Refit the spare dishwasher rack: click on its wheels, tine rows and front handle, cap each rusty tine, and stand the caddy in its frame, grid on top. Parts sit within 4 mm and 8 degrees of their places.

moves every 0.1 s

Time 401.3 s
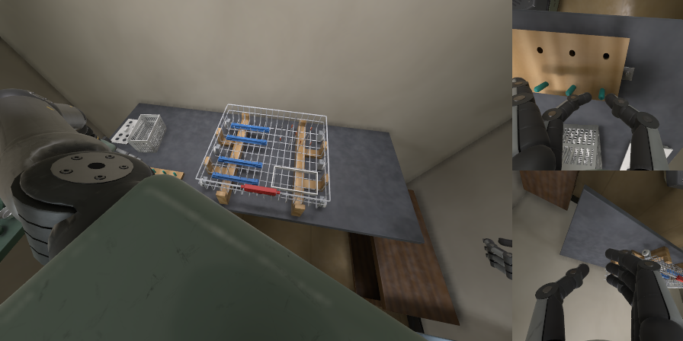C558 R653616266486577563409515461025t500478645i523520647m500521646r477520647e624553157 L335670367509600498402509517018t500520644i523400632m500484645r477398630e383559321

L499506499t500501500i500496496m500497501r500500499
Lm500497501r500497497
Lt500502501i500496496r500497497
L501499499500500500500
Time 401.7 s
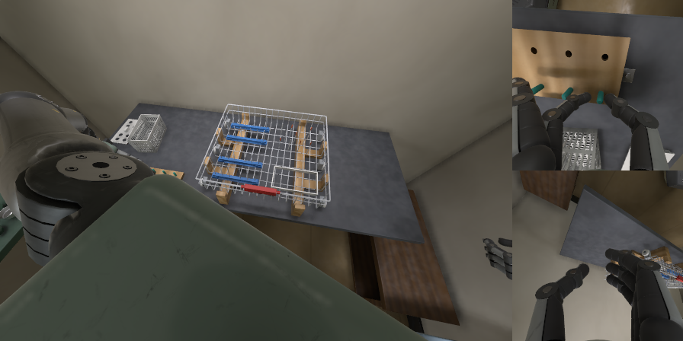C558 R653616266486577563409515461025t500478645i523520647m500521646r477520647e624553157 L335672367509600498402509517020t500520644i523400632m500482646r477400632e383560321

Lr500496496
hold
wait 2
L500500500t500498500i500497497m500501500r500497498
Lt500495500m500505500
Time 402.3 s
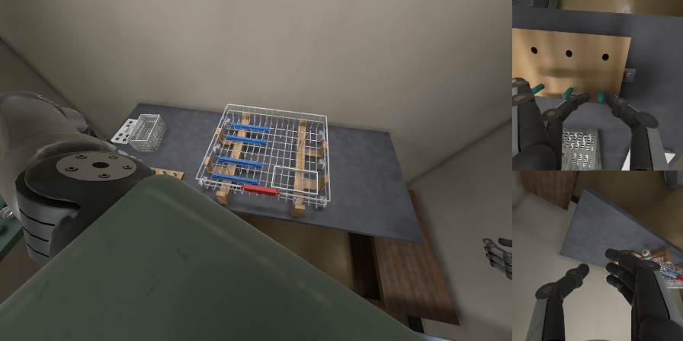C558 R653616266486577563409515461025t500478645i523520647m500521646r477520647e624553157 L335672367509600498402509517022t500520645i523400632m500481646r477400631e384560321

hold
Lt500495500m500505500
Lt500501500m500505500
Lt500501500m500505500
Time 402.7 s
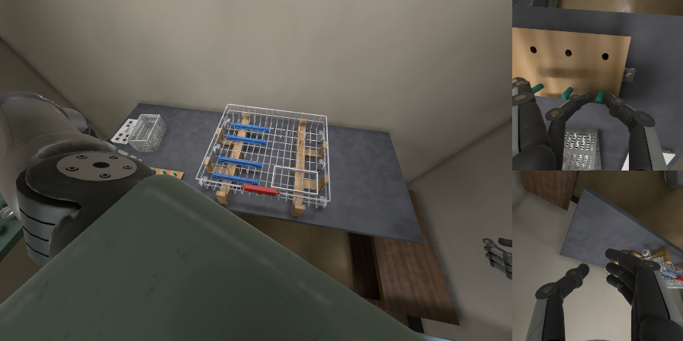C558 R653616266486577563409515461025t500478645i523520647m500521646r477520647e624553157 L335672367509600498402509517013t500517645i523401632m500486647r477398629e384560321

Lm500505500
Lm500505500
Lm500505500
Lm500505500
